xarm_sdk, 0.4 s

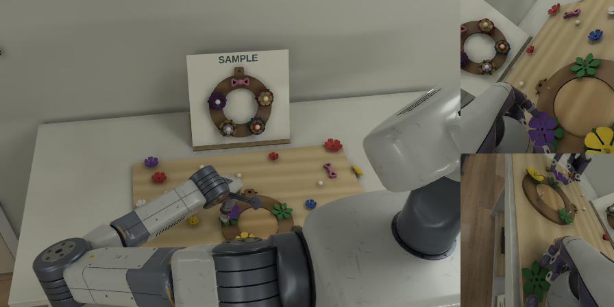R 353 -124 9, 0 0 -100, 51 86 0, 28, tips 16 17 107, 16 77 107, 6 44 74, -10 40 66, -22 39 60. L 467 171 56, 0 0 -100, -87 50 0, 27, tips 15 -17 124, 15 -75 125, 6 -44 70, -10 -40 63, -21 -40 57. Base. Camera -257 317 1006, 69 -13 -71, -16 -99 3
right.set_servo_cartesian([353.3, -123.9, 9.4, 179.9, -0.1, 149.0])
right.set_gripper_position(249)
right.move_thumb(15.8, 17.0, 106.9)
right.move_index(16.2, 76.7, 107.3)
right.move_middle(6.1, 43.6, 74.0)
right.move_ring(-9.5, 40.2, 65.6)
right.move_little(-21.6, 39.2, 59.6)
left.set_servo_cartesian([466.5, 171.2, 56.1, 180.0, 0.0, -120.1])
left.set_gripper_position(237)
left.move_thumb(15.1, -17.5, 124.2)
left.move_index(14.7, -74.9, 125.3)
left.move_middle(6.4, -43.7, 70.3)
left.move_ring(-9.6, -40.2, 62.9)
left.move_little(-21.2, -39.6, 56.7)
base.move(0.0, 0.0, 0.0)

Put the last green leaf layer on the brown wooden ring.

right.set_servo_cartesian([353.3, -123.9, 2.4, 179.9, -0.1, 149.0])
right.move_thumb(15.7, 17.1, 106.9)
right.move_index(16.2, 76.8, 107.3)
right.move_middle(6.2, 43.6, 73.2)
right.move_ring(-9.5, 40.2, 65.2)
right.move_little(-21.3, 39.2, 59.2)
left.set_servo_cartesian([466.1, 172.0, 40.2, 180.0, 0.0, -120.1])
left.set_gripper_position(108)
left.move_thumb(15.0, -20.2, 123.8)
left.move_index(15.1, -71.9, 124.5)
left.move_middle(6.4, -43.7, 70.2)
left.move_ring(-9.7, -40.6, 63.2)
left.move_little(-21.0, -39.6, 56.6)
base.move(0.0, -0.2, 0.0)
